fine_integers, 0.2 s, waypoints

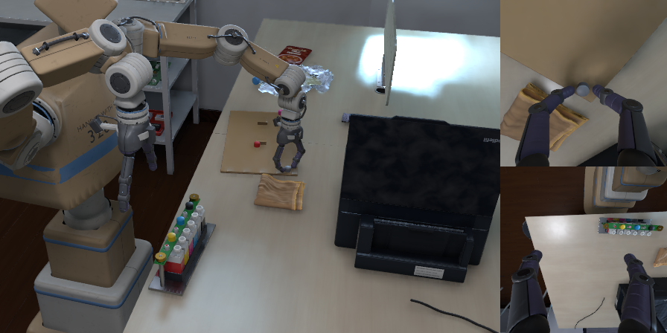R 280 -248 386, 0 0 -100, 0 100 0, 126, tips 0 -74 146, 0 74 147. L 465 447 25, 0 0 -100, 68 74 0, 27, tips 0 22 146, 0 -22 147. Base. Camera 729 -1185 1094, -19 82 -55, 97 24 2
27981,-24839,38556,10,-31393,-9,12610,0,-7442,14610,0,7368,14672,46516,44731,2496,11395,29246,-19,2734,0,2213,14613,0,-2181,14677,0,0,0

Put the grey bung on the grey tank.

27999,-24813,38553,11,-31402,-18,12610,0,-7436,14613,0,7360,14675,46511,44706,2504,11824,29092,-54,250,0,1326,14613,0,-1225,14682,21,-100,3
